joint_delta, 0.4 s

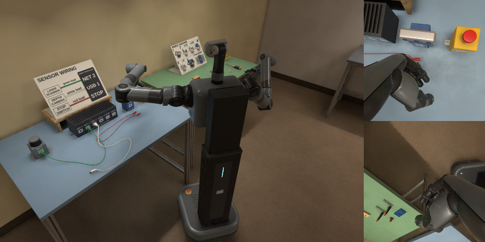R joints 15 39 33 102 71 -113 144, 540 -451 220, 67 69 -27, -27 -11 -96, 26, tips 17 25 124, 25 68 125, 6 68 125, -13 41 66. L joints 28 93 -27 110 99 -81 106, 516 372 181, -4 -70 -72, -18 -70 69, 26, tips 17 -25 123, 25 -68 125, 6 -68 125, -13 -40 66. Torso joints 680. Base. Camera -1068 467 1091, 78 -19 -60, -23 -97 0

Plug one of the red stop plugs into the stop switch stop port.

R500500500499500500500499t500500501i500500500m500500500r500500500 L446545474567363582439500t500500500i500500500m500499500r500500500
